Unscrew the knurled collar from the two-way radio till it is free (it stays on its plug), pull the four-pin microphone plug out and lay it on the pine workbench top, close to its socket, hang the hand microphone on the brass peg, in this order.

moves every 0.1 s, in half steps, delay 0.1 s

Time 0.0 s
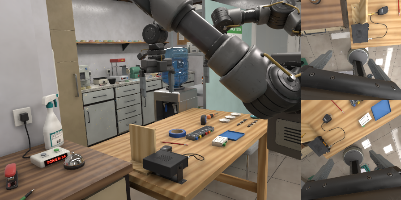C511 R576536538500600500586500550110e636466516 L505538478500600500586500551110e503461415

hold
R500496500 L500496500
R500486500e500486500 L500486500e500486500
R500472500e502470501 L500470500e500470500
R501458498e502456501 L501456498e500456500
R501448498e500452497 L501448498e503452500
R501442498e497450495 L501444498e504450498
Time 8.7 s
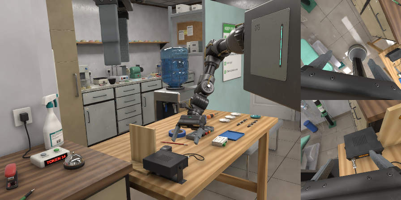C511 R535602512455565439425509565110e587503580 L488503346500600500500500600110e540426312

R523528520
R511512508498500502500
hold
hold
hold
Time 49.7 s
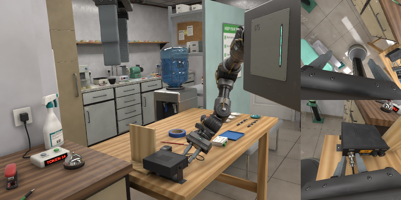C511 R532619507438560449426477564028e596526574 L488503346500600500500500600110e540426312

R502500498444498434500
R502500498444498432500
R502498498444498432500
R503498496442498432500
R503496496442500432500
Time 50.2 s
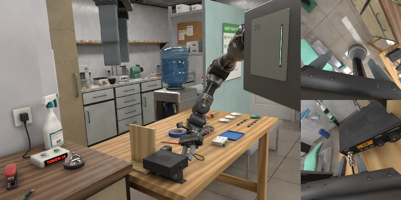C511 R533619506472554421433548557028e587528573 L488503346500600500500500600110e540426312

R501496496442500434500
R501496496444500436500
R499496496451500443500
R498496498461500455471
R496496497476498474500
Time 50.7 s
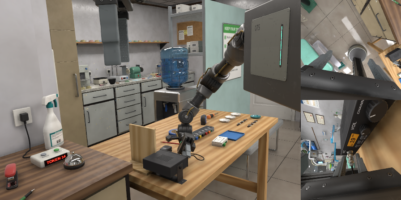C511 R534618506493523403473593524028e574541563 L488503346500600500500500600110e540426312

hold
hold
hold
hold
R500500498502500502500
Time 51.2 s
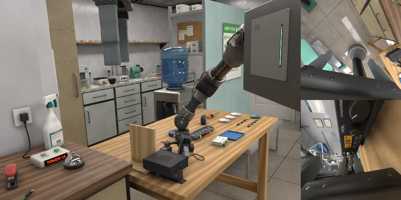C511 R534618506495516401480597517017e571543561 L488503346500600500500500600110e540426312

R500500498510500514500
R500502500522500528500
R500504500535500542500e556456542
R500504500544500552500
R500504500549500559500
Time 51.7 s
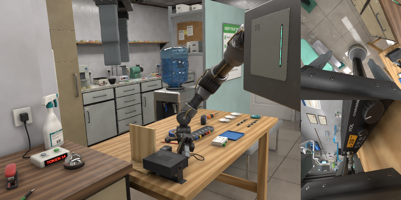C511 R534618506490532406461586533017e580535568 L488503346500600500500500600110e540426312

R500502502549500559500
R500502502549500559500
R498502502547498557500
R498500502547498557500
R498500502549498559500
